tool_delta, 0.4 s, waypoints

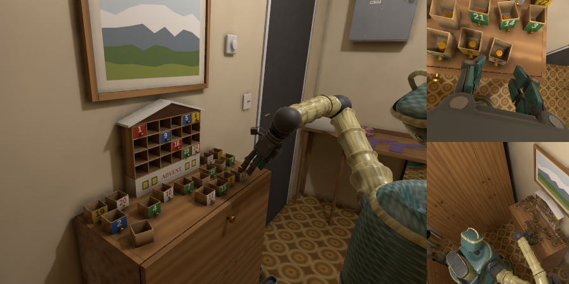R 165 387 899, -34 86 37, 72 -1 69, 59. Camera 468, 1 32 95, 100 -3 0

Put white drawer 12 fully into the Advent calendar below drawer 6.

R495497545499500502500
